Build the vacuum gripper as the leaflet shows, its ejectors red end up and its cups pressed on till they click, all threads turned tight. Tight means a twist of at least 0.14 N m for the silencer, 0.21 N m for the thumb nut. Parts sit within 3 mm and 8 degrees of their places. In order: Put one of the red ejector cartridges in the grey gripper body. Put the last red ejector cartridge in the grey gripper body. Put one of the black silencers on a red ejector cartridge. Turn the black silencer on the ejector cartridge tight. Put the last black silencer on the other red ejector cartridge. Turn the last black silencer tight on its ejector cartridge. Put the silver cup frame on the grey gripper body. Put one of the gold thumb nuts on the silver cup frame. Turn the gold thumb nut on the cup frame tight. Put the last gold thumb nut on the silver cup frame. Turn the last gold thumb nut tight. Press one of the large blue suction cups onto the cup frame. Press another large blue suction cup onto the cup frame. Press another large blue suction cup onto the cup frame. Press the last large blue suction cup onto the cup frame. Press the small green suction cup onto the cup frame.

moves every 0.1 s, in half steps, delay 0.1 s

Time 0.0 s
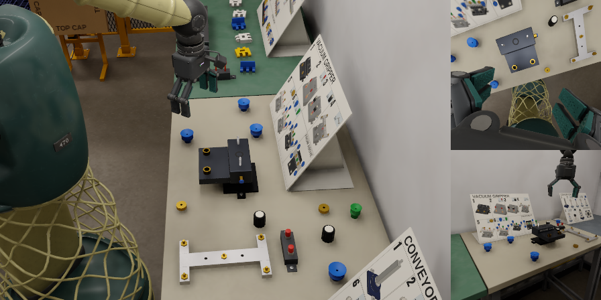C541 R472684513500600500447500415112e385570454

hold
B500500504
B499500516
B498500531
R501500504 B497500545
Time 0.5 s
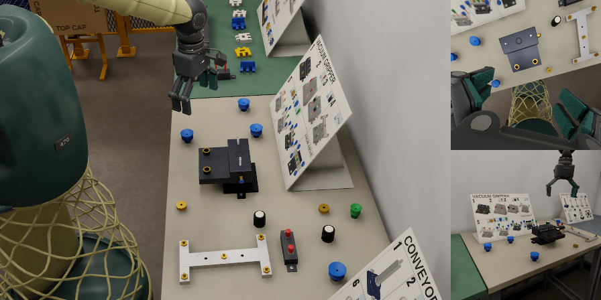C541 R472684517500600500449500414112e386570454

B496500557
R500500503 B495500566
B495500571
B495500573
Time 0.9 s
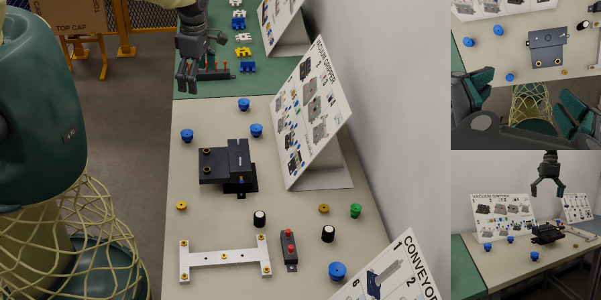C541 R472684542500600500465500406112e397570464

R500500503 B495500571
B495500565
B496500556
R500498497 B497500544
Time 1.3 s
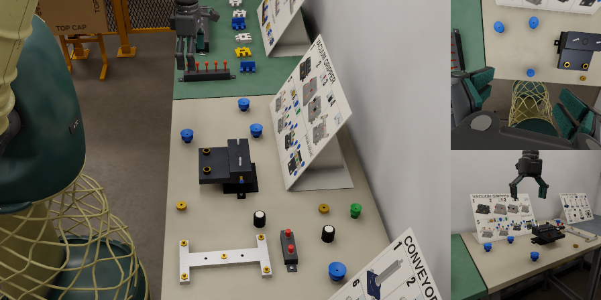C541 R466684570500600500485500401112e409570479

R502500496 B498500530
B499500514
R499500496
hold
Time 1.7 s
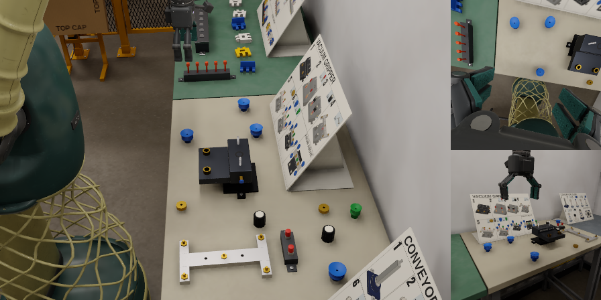C541 R463684580500600500492500400112e414570486

hold
hold
R509506483500500500460
R520514460500498500460
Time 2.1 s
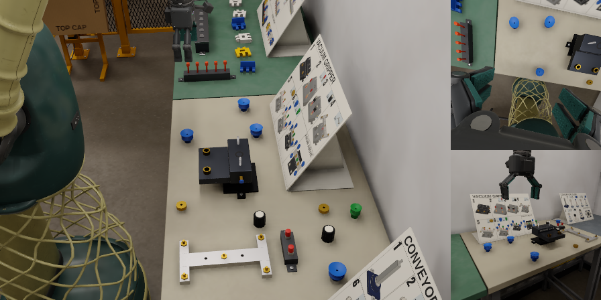C541 R463684579500600500492500400112e413570486

R535524432500498500460
R548530413500498500460e522514439
R552534403500498500462e526518428
R555536398500496500500e523520427
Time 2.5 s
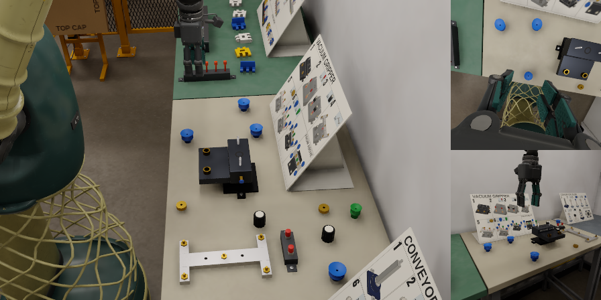C541 R471690563499600500494500400051e416571477

R557534396e520522430
R557534396499498499500e517524430
R557532396499498499500e516524431
R556532395499496499500e516526431
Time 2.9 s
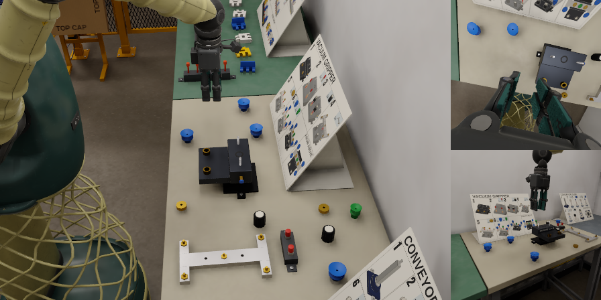C541 R481697544499600501496501400034e421576460

R557532393
R558534395499498499500
R558534398499498499500e515534437
R557532396499498499500
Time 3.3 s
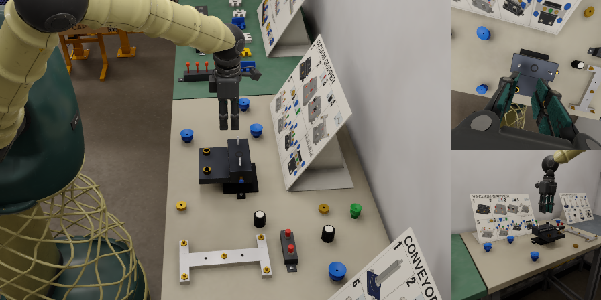C541 R495705518500600501498501400034e424583446

R556534395499496499500
R557534396e512540442
R558536398499498499500
R557538396
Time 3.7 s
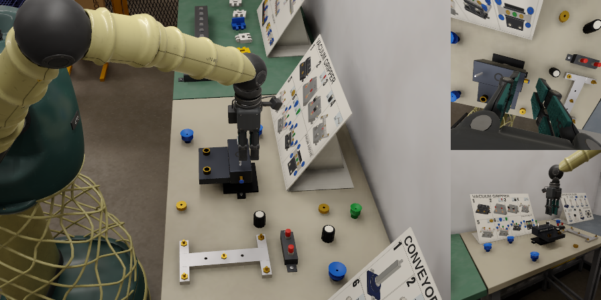C541 R506713495500600501500501400034e427591431

R557540396497498500500e514544450
R555540398497496500500
R555546400
R552550406499498499500
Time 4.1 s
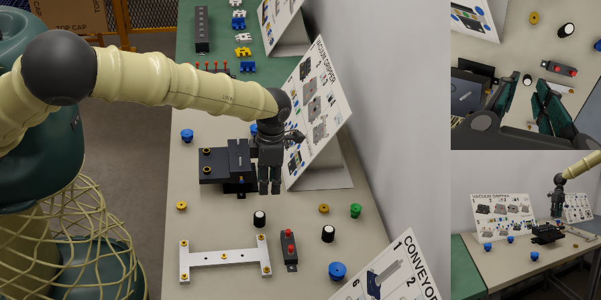C541 R518722473499600500502500400034e430601420

R545550418e517548465
R537546436
R523540460
R511532482
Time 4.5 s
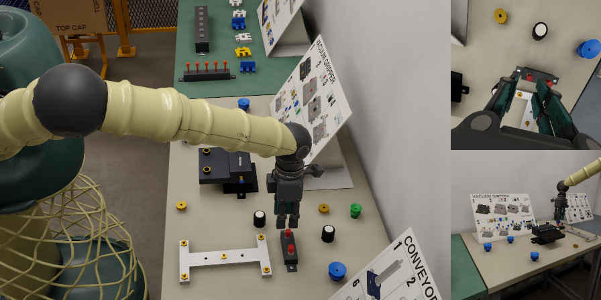C541 R527733456499600500503500400034e434611413

R504518496
R500508500
hold
hold
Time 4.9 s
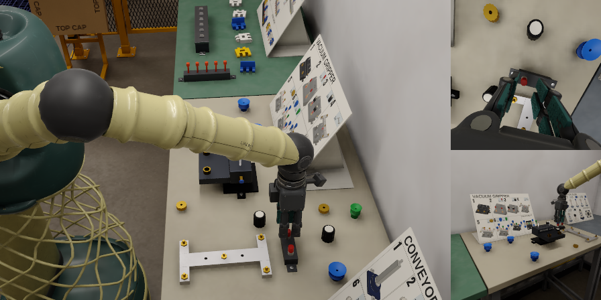C541 R527737455500600500503500400034e436614413

hold
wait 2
R500498503
hold
hold
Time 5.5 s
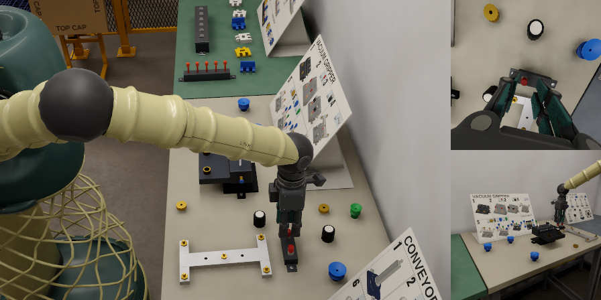C541 R527736455500600500503500400034e436614413

hold
R503516506
R504530510
R502532509
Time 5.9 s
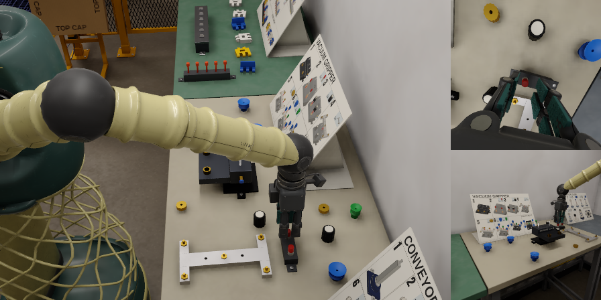C541 R528738456500600500503500400034e436614413

R500524503
hold
hold
R500500500500500500466
